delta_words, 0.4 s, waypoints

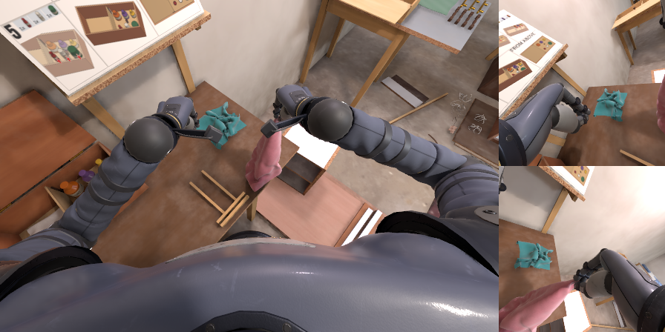R 84 456 358, -7 97 24, -26 -25 93, 0, tips 15 36 125, 24 49 125, 7 49 126, -10 43 56, -22 42 51. L -151 456 326, 0 97 24, 1 24 -97, 0, tips 15 -41 123, 24 -48 125, 6 -49 124, -10 -41 61, -22 -40 55. Base. Head -6 66. Camera 782, 0 91 41, 100 0 0

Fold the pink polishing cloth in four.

R right 0t501514495i499496498m499493496r500500500l501499501 L right 0t499497499i501497500m500500500r500500500l500500500 B500500500
